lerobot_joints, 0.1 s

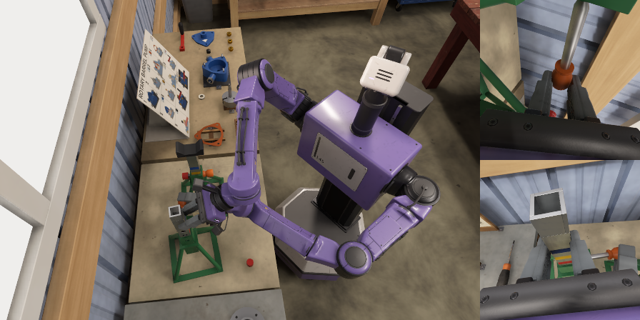R joints 146 10 44 87 67 81 70, 644 -140 295, 73 -41 -56, -49 -87 0, 30. L joints 85 4 94 80 -145 -31 -18, 589 -247 186, 58 -79 -20, 19 -11 98, 25. Torso joints 605. Base. Camera 743 238 1114, -35 -43 -83, -75 66 -3
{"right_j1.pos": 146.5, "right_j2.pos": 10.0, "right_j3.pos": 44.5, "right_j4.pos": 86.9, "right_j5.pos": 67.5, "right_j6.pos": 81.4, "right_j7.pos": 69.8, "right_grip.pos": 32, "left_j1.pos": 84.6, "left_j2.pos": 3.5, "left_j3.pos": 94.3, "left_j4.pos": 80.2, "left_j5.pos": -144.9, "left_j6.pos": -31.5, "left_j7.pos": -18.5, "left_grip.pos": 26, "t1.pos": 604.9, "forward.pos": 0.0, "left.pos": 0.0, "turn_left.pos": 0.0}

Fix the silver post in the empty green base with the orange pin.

{"right_j1.pos": 145.0, "right_j2.pos": 10.3, "right_j3.pos": 43.7, "right_j4.pos": 90.6, "right_j5.pos": 64.6, "right_j6.pos": 79.9, "right_j7.pos": 75.8, "right_grip.pos": 21, "left_j1.pos": 84.5, "left_j2.pos": 3.9, "left_j3.pos": 94.4, "left_j4.pos": 80.6, "left_j5.pos": -145.1, "left_j6.pos": -31.5, "left_j7.pos": -18.4, "left_grip.pos": 0, "t1.pos": 605.1, "forward.pos": 0.0, "left.pos": 0.0, "turn_left.pos": 0.0}
